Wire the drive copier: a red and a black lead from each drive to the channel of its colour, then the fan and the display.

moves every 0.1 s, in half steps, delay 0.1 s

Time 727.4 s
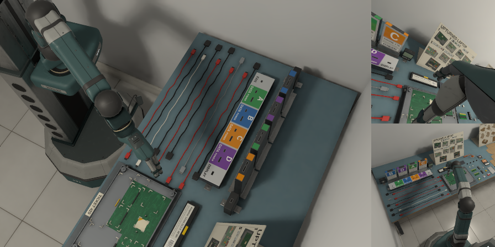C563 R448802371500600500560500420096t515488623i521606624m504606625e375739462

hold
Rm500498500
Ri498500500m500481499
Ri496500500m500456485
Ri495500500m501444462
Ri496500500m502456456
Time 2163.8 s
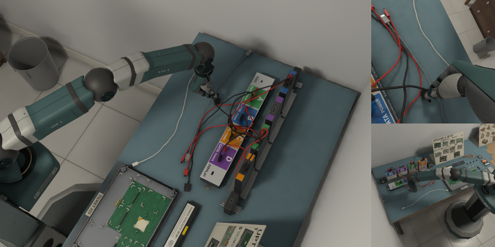C563 R500840447558581492420559509000t516543626i516557627m507545563e420753410

R485482507
R485484507
R489490506
hold
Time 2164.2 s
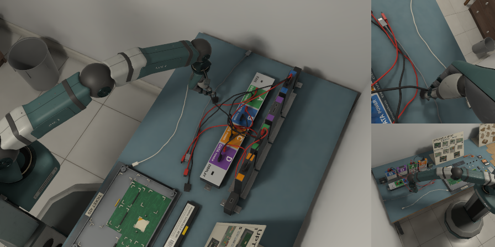C563 R497836449559581492420559509000t516543626i516557627m507545563e418748411

R500498500
hold
hold
hold
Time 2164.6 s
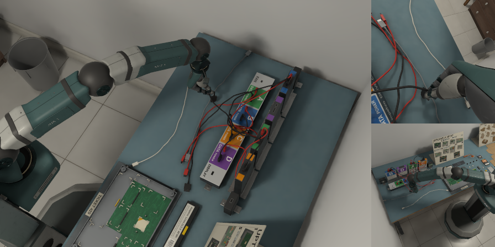C563 R497836449558581492420559509000t516543626i516557627m507545563e418748411

B505500500
B517500500
B531500501
B540500501
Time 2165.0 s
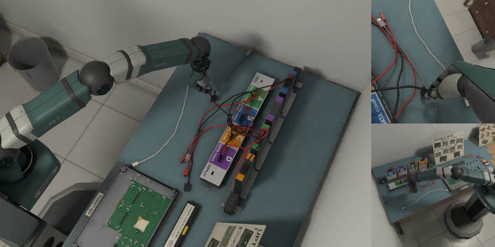C563 R499836452559581492420559509000t516543626i516557627m507545563e421748416

B537500501
B524500501
hold
hold
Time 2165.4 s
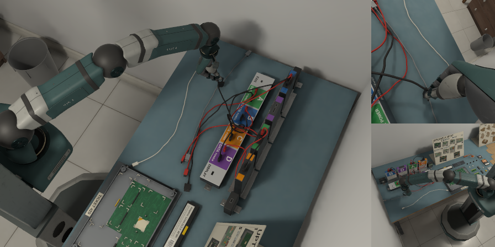C563 R506837465558581492420559509000t516543626i516557627m507545563e427748426

hold
hold
hold
hold
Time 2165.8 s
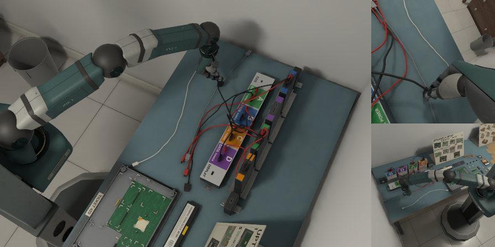C563 R505836465558581492420559509000t516543626i516557627m507545563e426748426

hold
hold
R494512499
R491522495
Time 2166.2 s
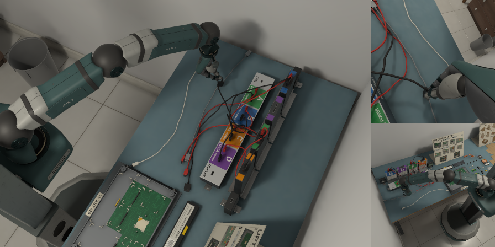C563 R505836464558581492420559509000t516543626i516557627m507545563e426748426

R493526485
R500524472
R503520459
R503516453
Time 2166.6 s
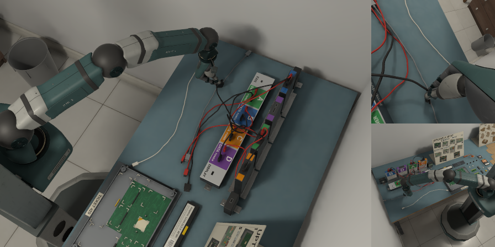C563 R504841460559581492420559509000t516543626i516557627m507545563e427746424

R503518456
R503520462
R502520468
R502520470
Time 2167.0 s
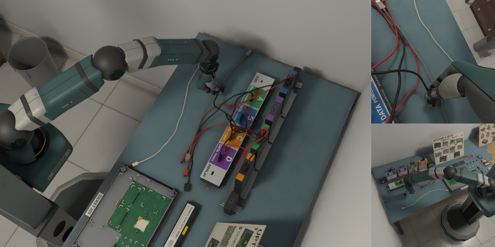C563 R505846451558581492420559509000t516543626i516557627m507545563e429744420

R501518473
R502516477
R500508487
R499504496
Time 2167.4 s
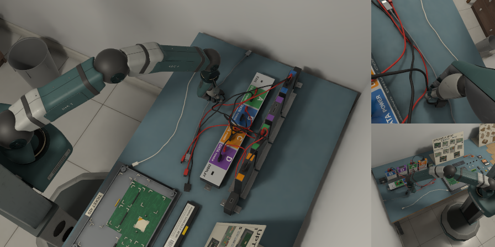C563 R505849446558581492420559509000t516543626i516557627m507545563e430744418

hold
hold
Rt502525490
Rt501516494i503482493m500500502
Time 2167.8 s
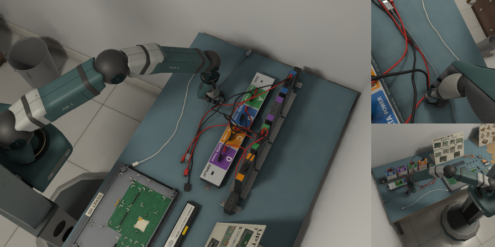C563 R505849446558581492420559509000t516543626i516557627m507545563e430744418

Rt500500498i501496497m500499504
Rt500488499i500506499m500498509
Rt499486498i499507498m500499506
Rt499485499i499509499
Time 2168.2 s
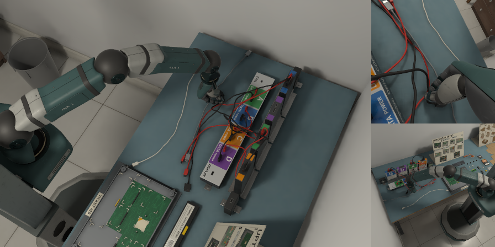C563 R505849446558581492420559509001t515535625i516560625m507543570e430744418

Rt499493500i499505500m500500502
Rt500498500i500502500m500500502
Rt501501500i500499500
Ri500499500m499500502
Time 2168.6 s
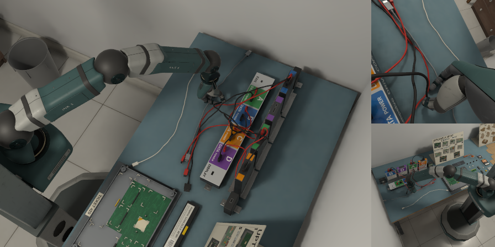C563 R505849446558581492420559509011t515528624i515565625m507543572e430744418

Rt500501500m499500502
hold
Rm500500501
hold
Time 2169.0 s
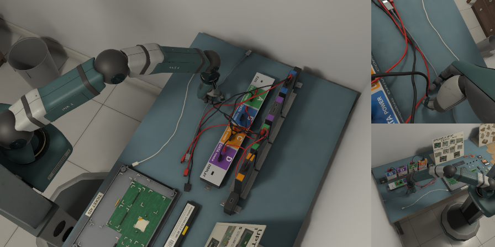C563 R505849446558581492420559509010t515529624i515565625m506543574e430744418

hold
R496488501
R490474500
R486462501
R484460503
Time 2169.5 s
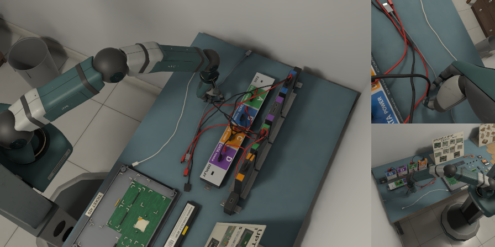C563 R504846446558581492420559509010t515529624i515565625m506543574e428739418

R484462503
R488468502
R493482501
hold
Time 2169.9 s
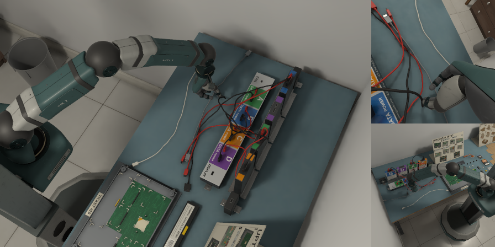C563 R501838446559581492420559509010t515529624i515565625m506543574e426733417

R500500500
hold
R500500500500502500500
R501500502503514495500
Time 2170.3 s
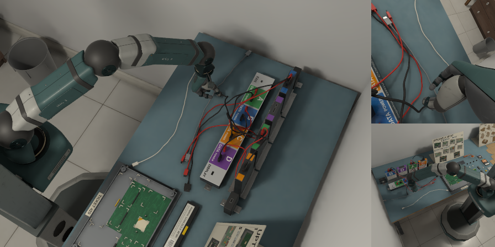C563 R501838446558581492420559509010t515529624i515565625m506543574e426733418

R501502504506528488500
R502502506509534485500
R502502506510534487500
R502502506510534487500
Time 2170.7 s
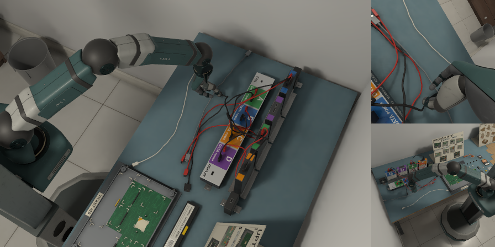C563 R501838447562576484428564527010t515529624i515565625m506543574e424731418

R501502504511534488500
R502500506511532488500
R502502506514532489500
R502502506514534489500
